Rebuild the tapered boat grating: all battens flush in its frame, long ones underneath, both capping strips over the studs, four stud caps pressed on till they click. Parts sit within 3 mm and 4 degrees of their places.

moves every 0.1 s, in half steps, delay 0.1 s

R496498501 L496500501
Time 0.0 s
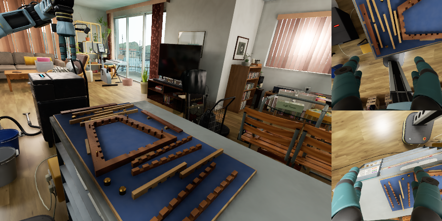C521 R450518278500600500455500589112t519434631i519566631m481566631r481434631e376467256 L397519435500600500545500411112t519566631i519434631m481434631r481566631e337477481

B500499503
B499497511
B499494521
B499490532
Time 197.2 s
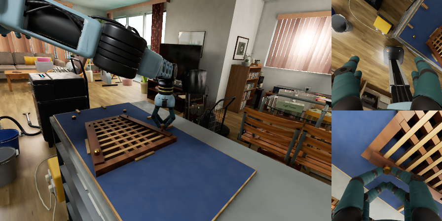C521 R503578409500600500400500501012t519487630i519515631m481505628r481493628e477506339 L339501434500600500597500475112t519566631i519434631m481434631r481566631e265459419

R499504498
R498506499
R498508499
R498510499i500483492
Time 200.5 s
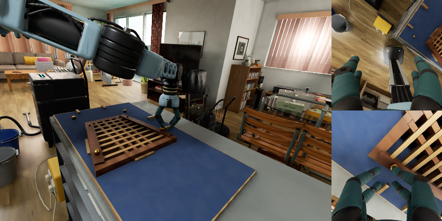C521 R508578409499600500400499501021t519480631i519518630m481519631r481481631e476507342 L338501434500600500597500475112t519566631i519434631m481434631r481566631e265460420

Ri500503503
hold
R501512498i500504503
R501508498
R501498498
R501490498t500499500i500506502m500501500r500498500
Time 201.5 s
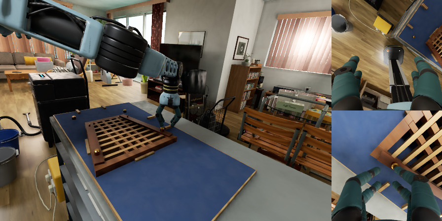C521 R508575409500600500400500500028t519479631i519524633m481520631r481479631e477505341 L339501434500600500597500475112t519566631i519434631m481434631r481566631e265460419

hold
hold
hold
hold
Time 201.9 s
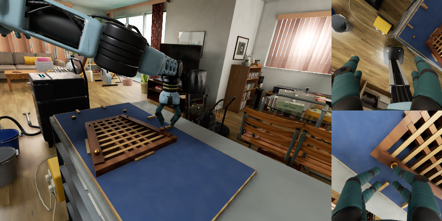C521 R508575409500600500400500500025t519479631i519521631m481520631r481479631e477505341 L339501434500600500597500475112t519566631i519434631m481434631r481566631e265459419

R497496497e501502502 L497506497e502506501
Re502508501 L497512497e502514501
Re502514499 L498522499e502522501
Re504520499 L498528499e502530501
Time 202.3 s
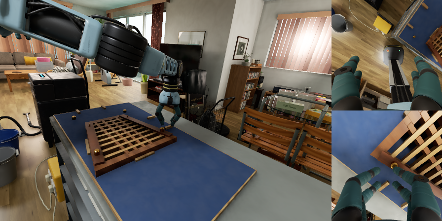C521 R508574409500600500400500500025t519479631i519521631m481520631r481479631e477505340 L339503434500600500597500475112t519566631i519434631m481434631r481566631e265460420

Re504524499 L498534499e502536499
Re504528499 L498540499e500542500
R498496499e504532499 L496546499e500546500
Re504534499 L496550499e501550502
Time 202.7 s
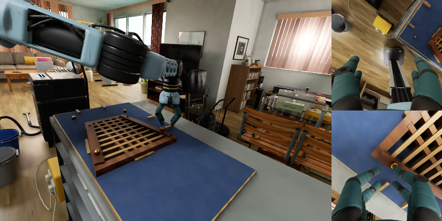C521 R508574409500600500400500500025t519479631i519521631m481520631r481479631e478510339 L339510434500600500597500475112t519566631i519434631m481434631r481566631e265468420

Re504536499 L495552497e501552502
Re504536501 L497552497e501552502
Re502538501 L498552499e502552501
Re503540503 L498552499e502552501
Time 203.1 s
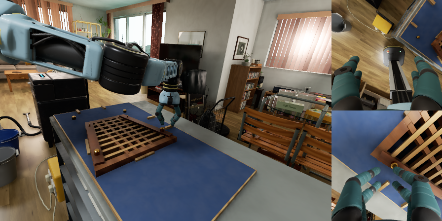C521 R508574409500600500400500500025t519479631i519521631m481520631r481479631e478514338 L339518434500600500597500475112t519566631i519434631m481434631r481566631e265474420

Re503540503 L498548499e502550499
R498498499e501542504 L498544499e502550499
Re502538506 L498538499e502544499
Re502530506 L497532497e502536501
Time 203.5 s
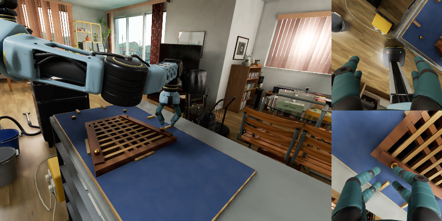C521 R508574409500600500400500500025t519479631i519521631m481520631r481479631e479522338 L339527434500600500597500475112t519566631i519434631m481434631r481566631e265485420

L497524497e502526501
R498500499 L497516497
hold
L498504499
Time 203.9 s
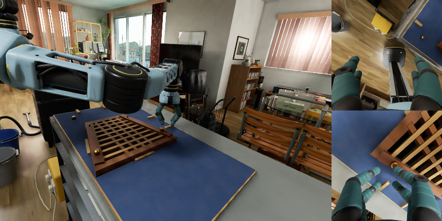C521 R508574409500600500400500500025t519479631i519521631m481520631r481479631e479524338 L339530434500600500597500475112t519566631i519434631m481434631r481566631e265488420

hold
hold
hold
R489498505500498500500
R480498516500492500500
